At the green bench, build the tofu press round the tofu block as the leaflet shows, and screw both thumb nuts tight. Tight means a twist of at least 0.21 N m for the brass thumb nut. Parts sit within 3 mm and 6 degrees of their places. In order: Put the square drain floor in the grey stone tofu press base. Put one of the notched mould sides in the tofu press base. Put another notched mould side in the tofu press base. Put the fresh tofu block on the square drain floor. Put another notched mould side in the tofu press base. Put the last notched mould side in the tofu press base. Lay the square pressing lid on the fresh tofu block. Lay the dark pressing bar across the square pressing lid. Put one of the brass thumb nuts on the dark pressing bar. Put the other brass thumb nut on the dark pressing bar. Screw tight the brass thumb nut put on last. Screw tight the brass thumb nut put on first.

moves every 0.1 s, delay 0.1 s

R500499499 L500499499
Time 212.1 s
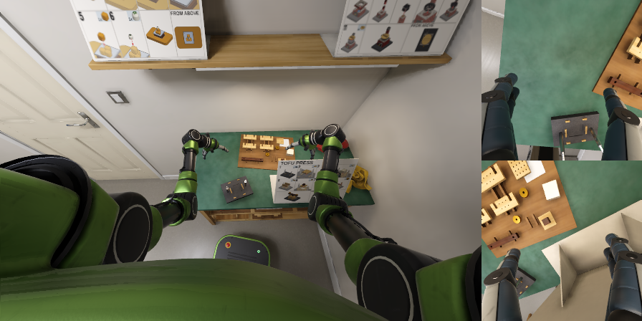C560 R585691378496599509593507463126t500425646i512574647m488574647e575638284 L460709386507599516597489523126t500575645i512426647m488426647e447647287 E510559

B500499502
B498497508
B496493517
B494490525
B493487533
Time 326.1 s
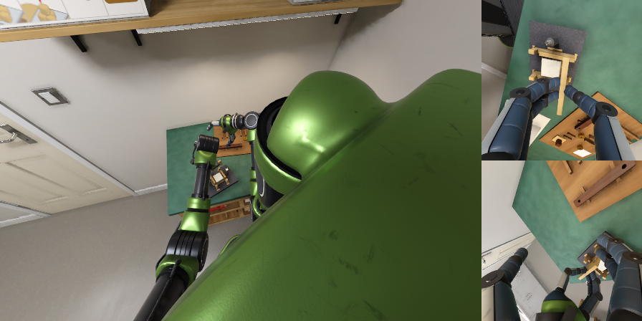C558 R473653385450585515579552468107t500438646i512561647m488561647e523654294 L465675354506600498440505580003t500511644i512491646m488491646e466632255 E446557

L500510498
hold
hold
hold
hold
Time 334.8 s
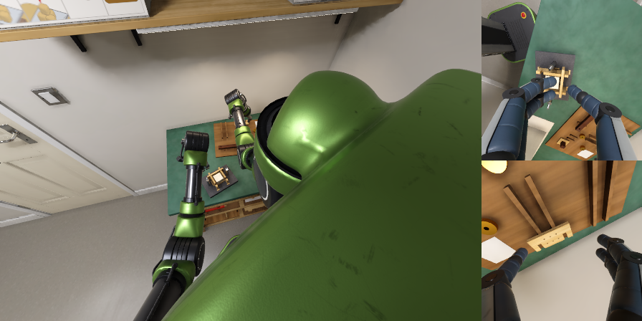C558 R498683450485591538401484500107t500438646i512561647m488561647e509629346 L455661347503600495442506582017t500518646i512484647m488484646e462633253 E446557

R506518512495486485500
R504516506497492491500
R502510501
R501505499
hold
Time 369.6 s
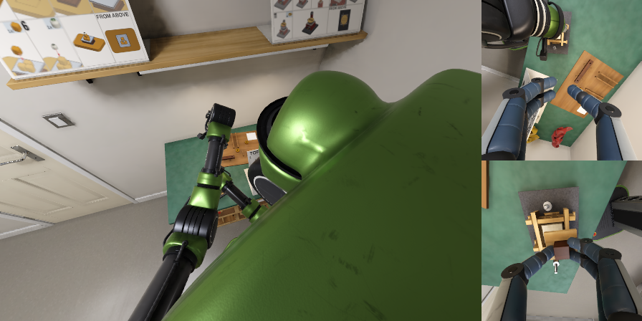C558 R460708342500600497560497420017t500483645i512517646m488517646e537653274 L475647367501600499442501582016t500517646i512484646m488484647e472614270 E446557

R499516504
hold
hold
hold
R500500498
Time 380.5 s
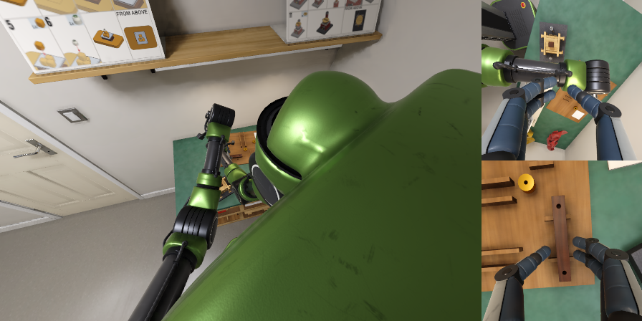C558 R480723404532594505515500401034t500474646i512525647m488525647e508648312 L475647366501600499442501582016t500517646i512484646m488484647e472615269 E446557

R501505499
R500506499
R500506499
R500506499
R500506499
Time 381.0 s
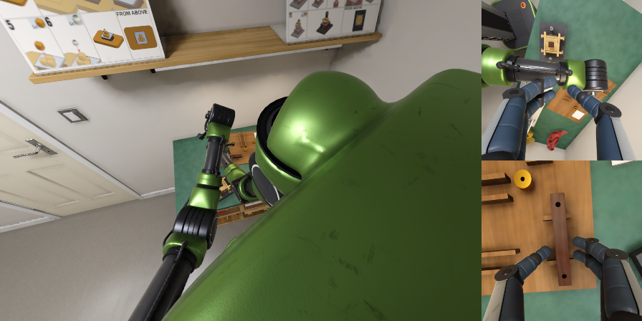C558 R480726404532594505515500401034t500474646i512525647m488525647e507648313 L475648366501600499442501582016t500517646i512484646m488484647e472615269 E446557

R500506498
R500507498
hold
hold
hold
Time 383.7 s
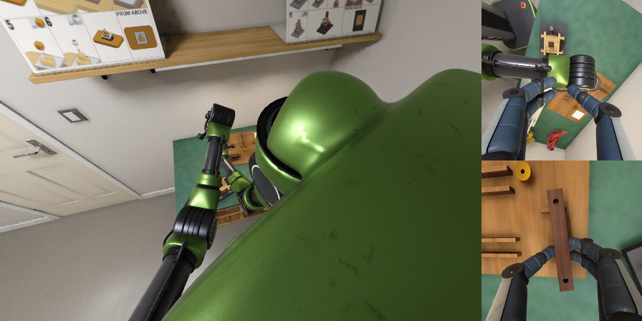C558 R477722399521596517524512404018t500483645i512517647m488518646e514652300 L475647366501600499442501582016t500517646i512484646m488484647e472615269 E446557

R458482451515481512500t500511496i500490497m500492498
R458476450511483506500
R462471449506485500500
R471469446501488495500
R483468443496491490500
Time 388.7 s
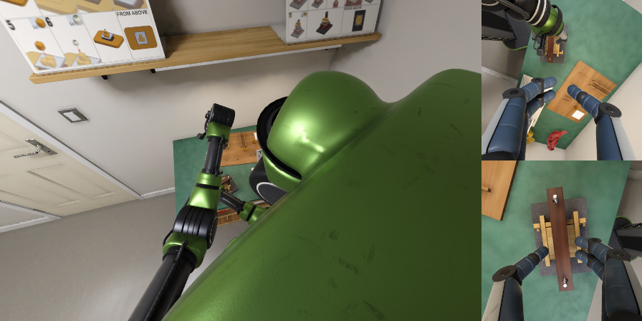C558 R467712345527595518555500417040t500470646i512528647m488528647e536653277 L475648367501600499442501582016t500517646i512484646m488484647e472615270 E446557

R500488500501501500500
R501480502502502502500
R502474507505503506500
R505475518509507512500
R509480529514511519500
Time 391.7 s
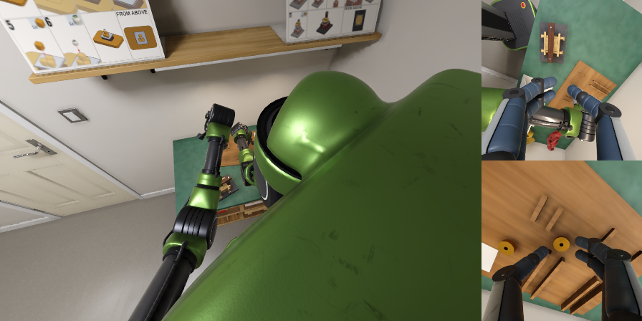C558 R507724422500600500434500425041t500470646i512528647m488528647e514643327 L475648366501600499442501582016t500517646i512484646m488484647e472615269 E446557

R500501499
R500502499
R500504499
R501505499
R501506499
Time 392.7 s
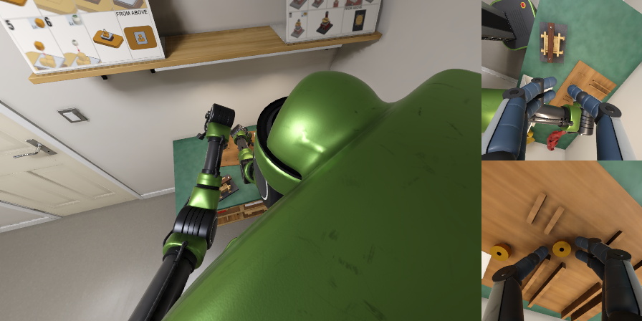C558 R507729422500600500434500425041t500470646i512528647m488528647e514641330 L475647366501600499442501582016t500517646i512484646m488484647e472615269 E446557

hold
hold
hold
hold
Rt500506500i500495500m500495500
hold
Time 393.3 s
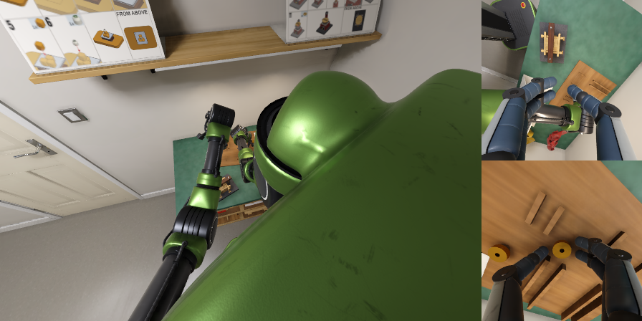C558 R507729422500600500434500425039t500471646i512528647m488527647e514641330 L475647366501600499442501582016t500517646i512484646m488484647e472615270 E446557

Ri500495500m500495500
Rt500506500i500495500m500495500
Rt500506500i500495500m500495500
Rt500506500i500495500m500495500
Rt500506500i500495500m500495500
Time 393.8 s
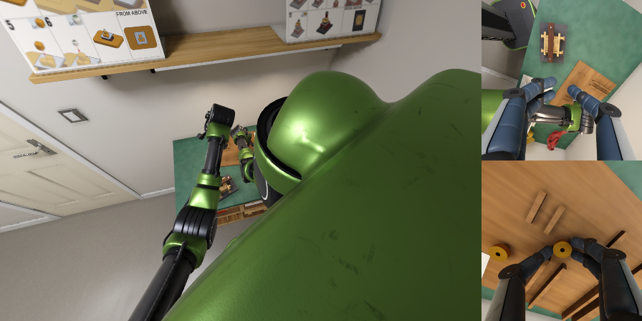C558 R507729423500600500434501425023t500480646i512521647m488520647e514641330 L475647366501600499442501582016t500517646i512484646m488484647e472615269 E446557

Rt500506500i500495500m500495500
Rt500501500i500499500m500495500
Rt500504498i500497499m500498499
Rt500507497i500495498m500496498
Rt500511496i500493498m500495498
R500499497i500493498m500494498
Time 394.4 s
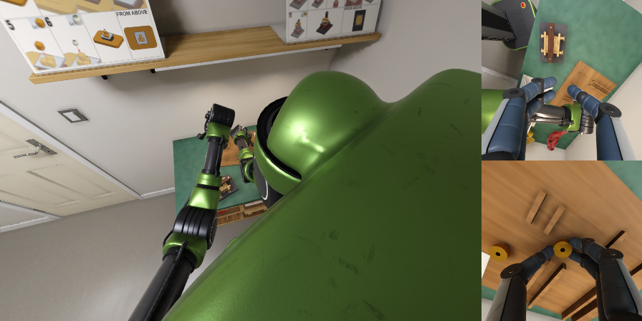C558 R507729423500600501434501425020t500481646i512519647m488517647e514641330 L475648366501600499442501582016t500517646i512484646m488484647e472615269 E446557

R501494497
R500488496
R497479492504499502500i500492498
R492474483509498503500
R485474468515495505500
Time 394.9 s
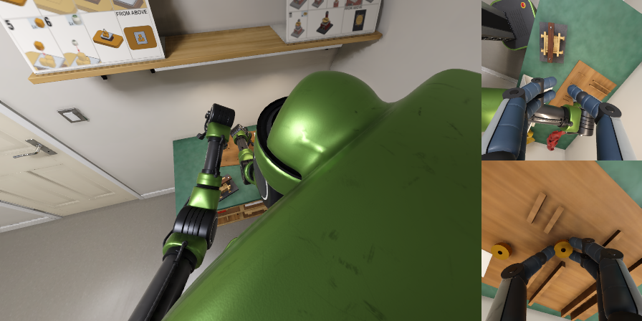C558 R507726421499600502434501425019t500482645i512519647m488517647e515645323 L475648366501600499442501582016t500517646i512484646m488484647e472615269 E446557

R478474457520491506500
R472475448524487505500
R467475444525484504500
R464475443524480501500
R461475444521477498500
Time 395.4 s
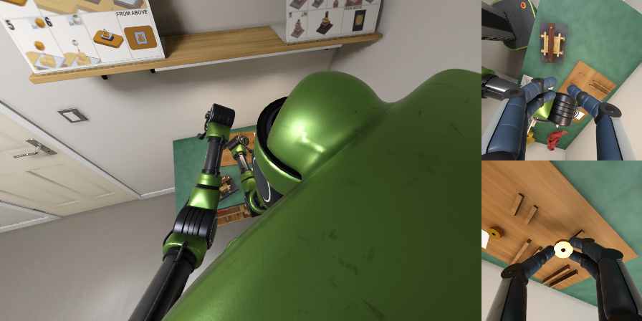C558 R497716405491595529445519419019t500482645i512519647m488517647e522654290 L475647366501600499442501582016t500517646i512484646m488484647e472615270 E446557

R459475446517473494500
R458476446512470491500
R459478446506468488500
R460480445501467485500
R461482443496466484500
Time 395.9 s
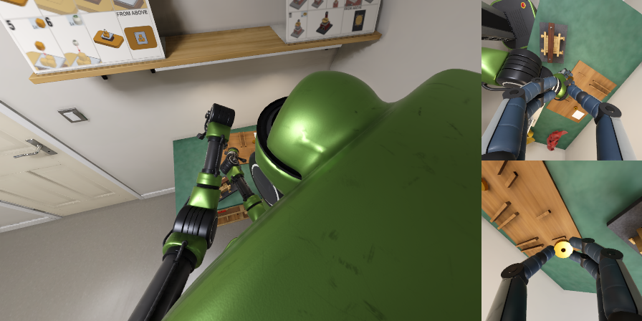C558 R483707386486590542476538411019t500482645i512519647m488517647e531653273 L475647367501600499442501582016t500517646i512484646m488484647e472615270 E446557

R462484442492465484500
R464487440489465485500
R466490439486466485500
R468492437483467486500
R469495438482469488500
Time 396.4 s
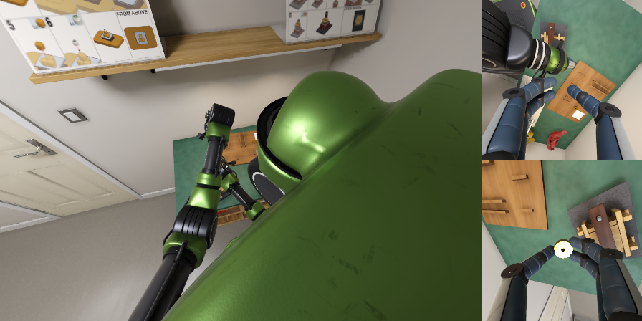C558 R467701360491596525531527409019t500482645i512519647m488517647e540652270 L475647367501600499442501582016t500517646i512484646m488484647e472615270 E446557

R473499444482472490500
R478504453483477492500
R486508467487484494500
R492509479492490497500
hold
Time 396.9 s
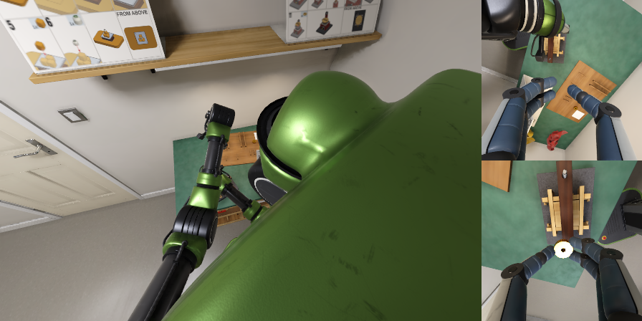C558 R459702341500600503561503421019t500482645i512519647m488517647e539652273 L475647367501600499442501582016t500517646i512484646m488484647e472615270 E446557

R498503495
hold
R500500498499500500500
hold
hold
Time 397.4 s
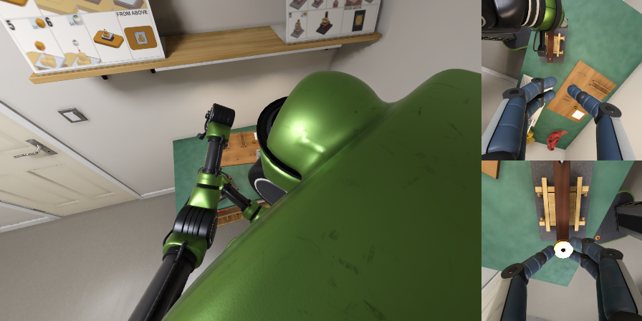C558 R458703339500600500564500423019t500482645i512519647m488517647e538652274 L475647367501600499442501582016t500517646i512484646m488484647e472615270 E446557

Rt500508498i500492497m500493498
R500500499
R500502499
R499504499
R500505499
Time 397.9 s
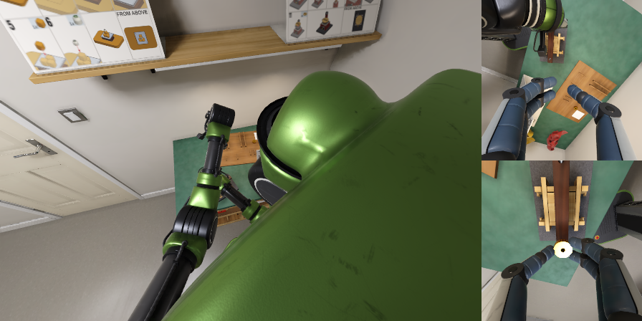C558 R458704339500600500564500423019t500482646i512519647m488517646e538652274 L475648367501600499442501582016t500517646i512484646m488484647e472615270 E446557

R500506499
R500506499501500500500
R500507498
R500499498500500500500
hold
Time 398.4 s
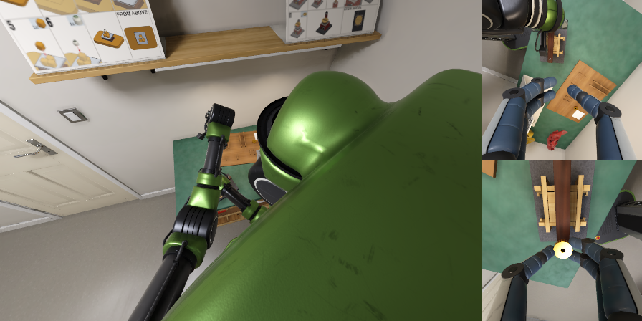C558 R458706340500600500563500423019t500482646i512519646m488517646e538653274 L475647367501600499442501582016t500517646i512484646m488484647e472615270 E446557

hold
hold
hold
R501498499
hold
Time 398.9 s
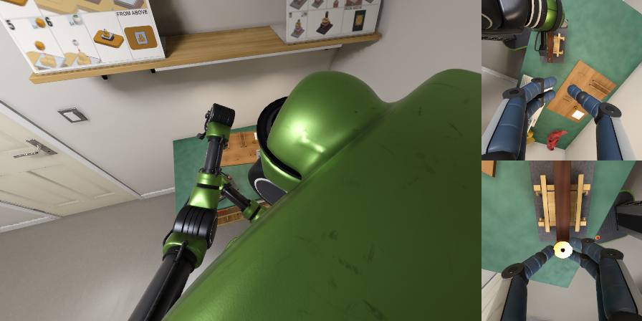C558 R458705339500600500563500423019t500482646i512519646m488517646e538653274 L475647367501600499442501582016t500517646i512484646m488484647e472615270 E446557

R500500499
R500502499
R500504498
R500505498
hold
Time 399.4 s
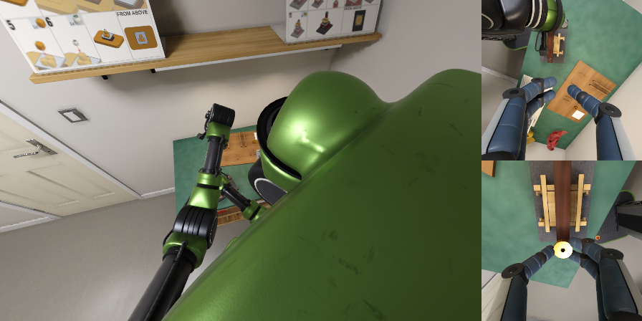C558 R458706340500600500563500423019t500482646i512519646m488517646e538653274 L475648367501600499442501582016t500517646i512484646m488484647e472615270 E446557

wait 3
Rt500505498i500496499m500496499
Rt500501500i500499500m500499500
Rt500501500i500499500m500499500
Rt500501500i500499500m500499500
R501499499501502500500
R501499499501507500500
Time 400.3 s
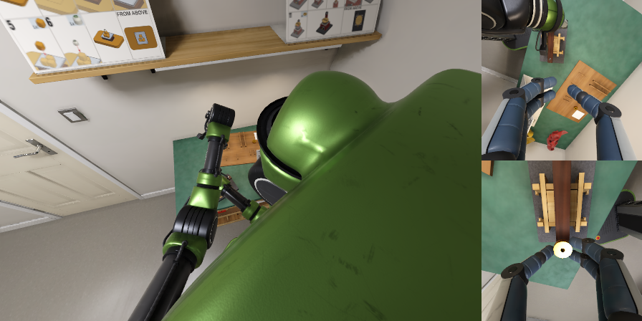C558 R458707339500600500563500422021t500481646i512520647m488518647e538652274 L475647367501600499442501582016t500517646i512484646m488484647e472615270 E446557

R501500499501516500500
R501500499500526500500
R500500499500535500500t500502499m500498499
R501499499500542500500i500499499
R501499499500546500500t500503499
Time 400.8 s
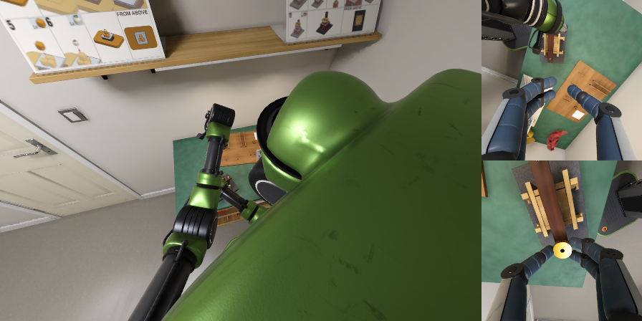C558 R458707339500600500533500405021t500480646i512519647m488517647e537653276 L475648367501600499442501582016t500517646i512484646m488484647e472615270 E446557

R501499499501550500500i500499499m500498499
R501499499501551500500t500504499
R501499499501552500500
R501499499500552500500i500501500
R501499498500553500500t500506498i500498500m500496499
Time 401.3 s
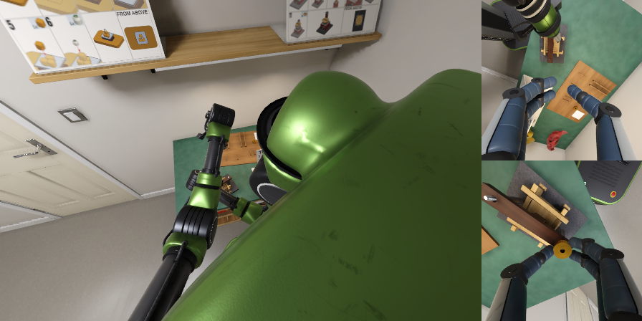C558 R459707340499600501464500407021t500481646i512519646m488518647e529654282 L475647367501600499442501582016t500517646i512484646m488484647e472615270 E446557

R501499498500550499500t500508497i500495499m500494498
R500499498500542499500t500509497
R500498498500531499500t500508497
R500498498500518499500
hold
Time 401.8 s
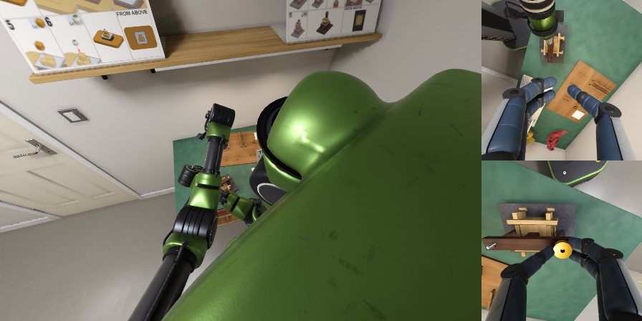C558 R459707339500600501421501439019t500481646i512518646m488517646e521654286 L475648366501600499442501582016t500517646i512484646m488484647e472615270 E446557

R500499498500503500500
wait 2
Rt500507498
Rt500503499i500498499m500498499
Rt500499500i500501500m500501500
Rt500498500i500502500m500502500
Rt500497500i500503500m500503500
Rt500496500i500505500m500504500
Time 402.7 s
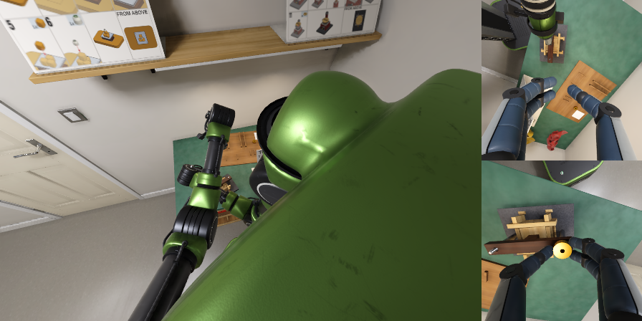C558 R459707339500600501419501441024t500479646i512520646m488519646e520654286 L475647367501600499442501582016t500517646i512484646m488484647e472615270 E446557

Rt500492499i500507500m500507500
Rt500494500
Rm500505500
Rt500499500
hold
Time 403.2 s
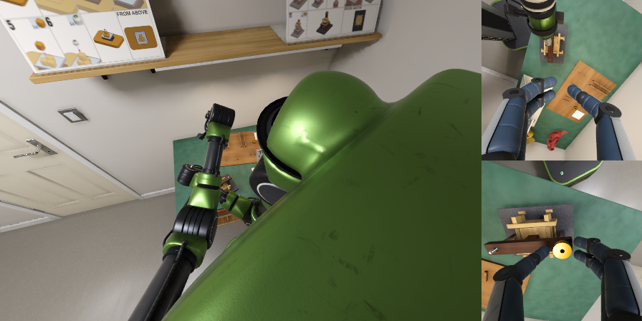C558 R459707339500600501420501441038t500472645i512527646m488527647e520654286 L475647367501600499442501582016t500517646i512484646m488484647e472615270 E446557

hold
R500498498
R500496498
R500492498
R501487499
R501482499
R501482499
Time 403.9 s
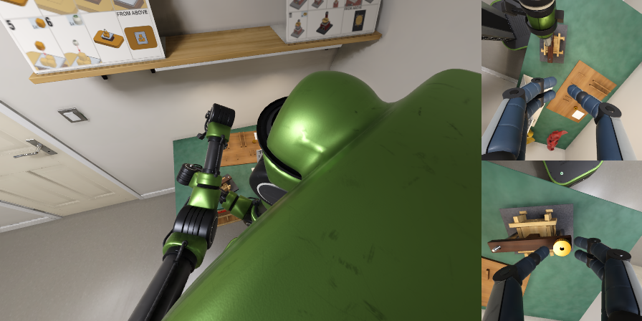C558 R459704339500600501419501441038t500472645i512527646m488527647e520654287 L475647367501600499442501582016t500517646i512484646m488484647e472615270 E446557

R500485499
R500490499
hold
hold
R501499499
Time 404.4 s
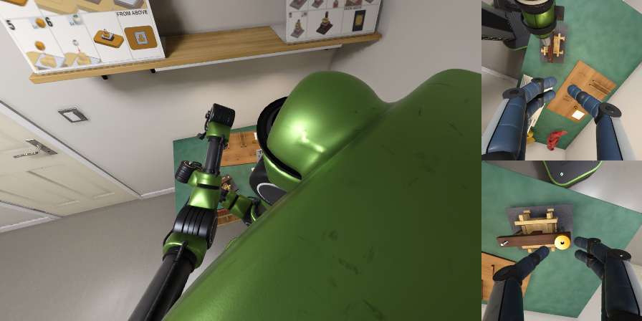C558 R459700339500600501420501441038t500472645i512527646m488527647e520654287 L475648367501600499442501582016t500517646i512484646m488484647e472615270 E446557

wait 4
R500502499e500503500 L500502498e500502501
R500508499e500508500 L500507498e500507501
R500512499e500513500 L500512498e500512501
R500511499e500512500 L500511498e500511501
hold
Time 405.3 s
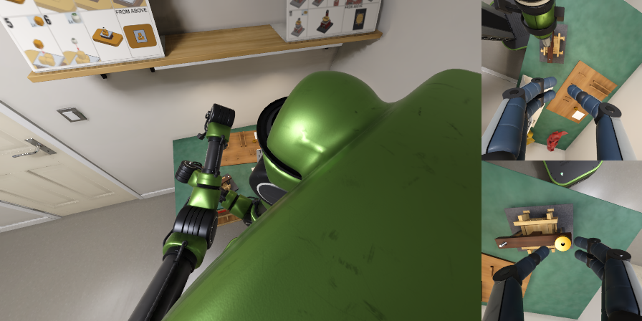C558 R459700340500600501420501441038t500472645i512527646m488527647e520655287 L475648367501600499442501582016t500517646i512484646m488484647e472615270 E446557

hold
hold
R500499498
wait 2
R505495504505500502500t500499500i500501500m500501500
R512491511510501504500
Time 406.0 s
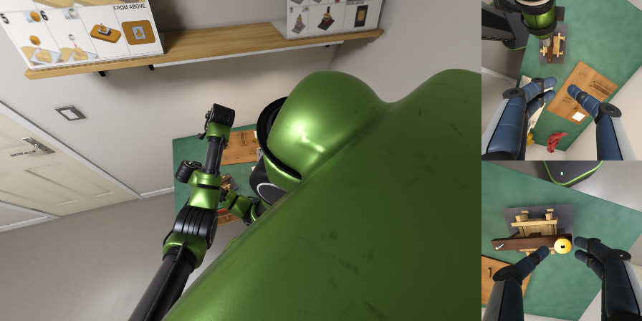C558 R459700340500600501420501441038t500472645i512527646m488527647e520654287 L475648367501600499442501582016t500517646i512484646m488484647e472615270 E446557

R523484522520502506500
R532478533527503509500
R537477543533503510500
R539481551536502510500
R537491557536501509500
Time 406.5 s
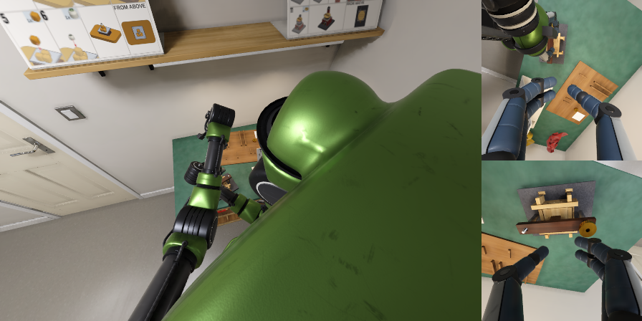C558 R467694350491596526418508444040t500471645i512528646m488528647e530654281 L475648367501600499442501582016t500517646i512484646m488484647e472615270 E446557

R533501560534499507500
R527514561529496504500
R523524561523494501500
R521533559515492497500
R521537559507491493500
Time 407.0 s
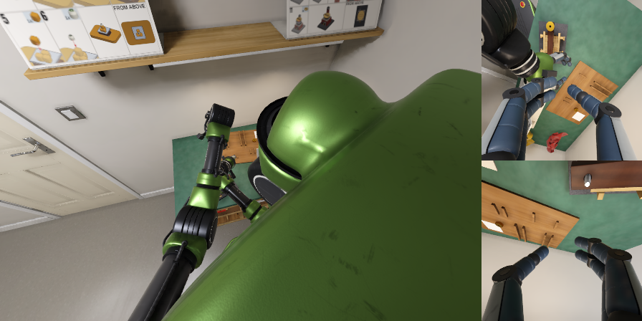C558 R480696378481574564418524448040t500471645i512528646m488528647e536653272 L474648367501600499442501582016t500517646i512484646m488484647e472615270 E446557

R524538559499489490500
R527536559493488488500
R532531559488487487500
R536526559485486486500
R539519558482486486500
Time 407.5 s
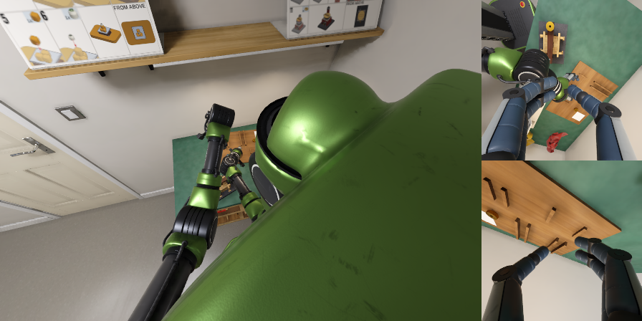C558 R489711402482580557431532435040t500471645i512528646m488528647e524654284 L475648367501600500442501582016t500517646i512484646m488484647e472615270 E446557

R542513556481486486500
R544506554480486487500
R546502553479486488500
R549498553477486488500
R550496552475486489500
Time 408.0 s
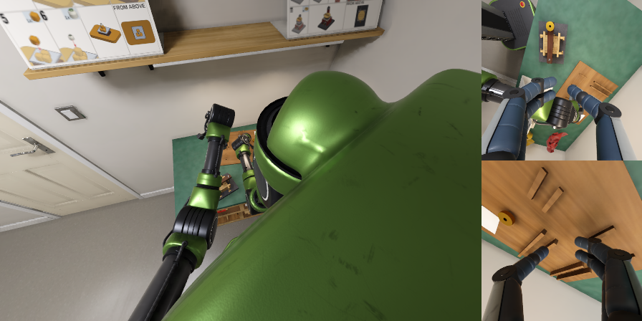C558 R506717424490595530451522416040t500471645i512528646m488528647e520650312 L475648366501600500442501582016t500517646i512484646m488484647e472615269 E446557

R546499547476487490500
R539503538480489492500
R527508524486492495500
R515509512
R506507503497498498500
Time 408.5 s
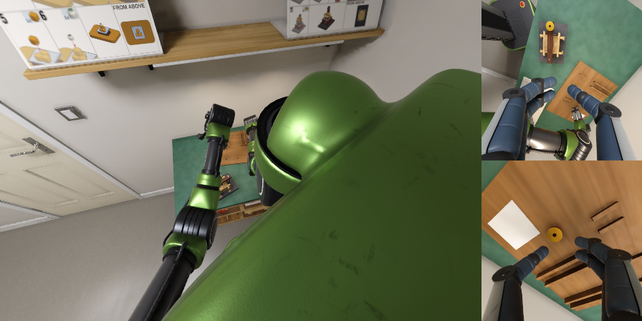C558 R521719439499600502467501406040t500471645i512528646m488528647e521635340 L475648366501600499442501582016t500517646i512484646m488484647e472615269 E446557

hold
hold
hold
hold
R503498499
